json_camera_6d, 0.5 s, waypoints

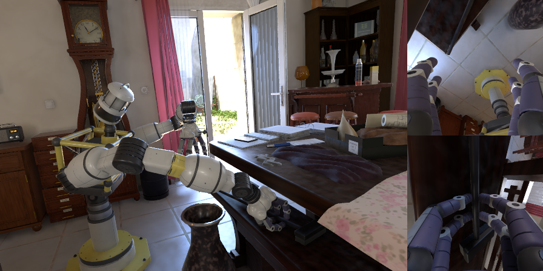R 373 411 1235, 64 59 50, 55 -80 25, 14, tips 29 -19 234, 29 21 234, -29 22 235, -29 -18 233. L -68 152 1614, 9 98 19, -45 21 -87, 202, tips 29 117 235, 29 -117 235, -29 -117 235, -29 117 235. Camera 706, -9 -98 -19
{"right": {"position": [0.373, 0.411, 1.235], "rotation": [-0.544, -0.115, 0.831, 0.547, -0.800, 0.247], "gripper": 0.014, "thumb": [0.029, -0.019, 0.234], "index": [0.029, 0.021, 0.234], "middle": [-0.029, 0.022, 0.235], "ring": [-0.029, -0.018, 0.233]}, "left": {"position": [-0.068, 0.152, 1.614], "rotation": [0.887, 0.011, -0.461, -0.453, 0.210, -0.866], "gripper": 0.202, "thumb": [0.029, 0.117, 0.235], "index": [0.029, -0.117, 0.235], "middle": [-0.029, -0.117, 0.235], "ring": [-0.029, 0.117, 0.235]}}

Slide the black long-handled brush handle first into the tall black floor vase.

{"right": {"position": [0.351, 0.405, 1.217], "rotation": [-0.536, -0.118, 0.836, 0.546, -0.804, 0.237], "gripper": 0.000, "thumb": [0.029, 0.010, 0.221], "index": [0.029, -0.020, 0.215], "middle": [-0.029, -0.020, 0.214], "ring": [-0.029, 0.019, 0.214]}, "left": {"position": [-0.068, 0.152, 1.613], "rotation": [0.887, 0.011, -0.462, -0.454, 0.210, -0.866], "gripper": 0.202, "thumb": [0.029, 0.117, 0.235], "index": [0.029, -0.117, 0.235], "middle": [-0.029, -0.117, 0.235], "ring": [-0.029, 0.117, 0.235]}}
